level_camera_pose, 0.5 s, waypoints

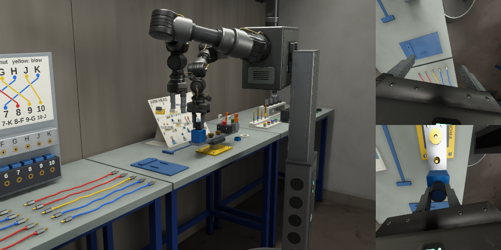R 50 444 1961, 0 100 0, 88 0 -47, 34. L -48 311 1739, 0 100 0, 41 0 -91, 110. Base. Camera 613, 0 22 98, 100 1 0
R512611740500600500588500453034 L488578685500600500541500409110 B500500500

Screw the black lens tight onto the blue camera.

R513611740500600500587500450046
